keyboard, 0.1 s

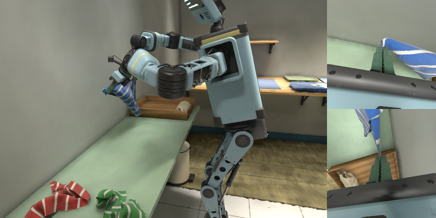R -177 263 1368, -17 99 4, -94 -17 28, 2. L -267 265 1077, -68 71 19, 28 1 96, 2. Base. Camera 548, -1 32 95, 100 3 0

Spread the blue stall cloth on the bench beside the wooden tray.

R> a1 f1 x1 L> i1 j4 x2
